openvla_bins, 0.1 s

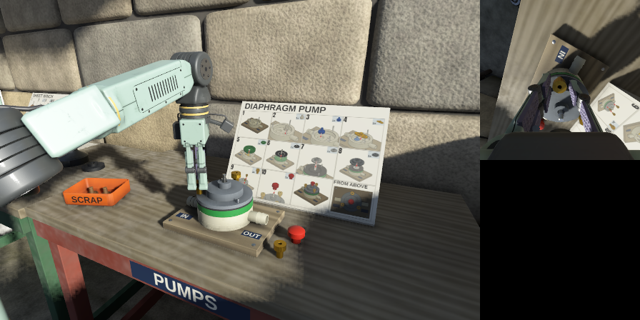R -98 44 646, 1 95 33, 0 -33 95, 33. Base. Camera 372, -1 -95 -33

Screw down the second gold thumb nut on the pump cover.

128 128 128 127 85 113 69 128 128 128
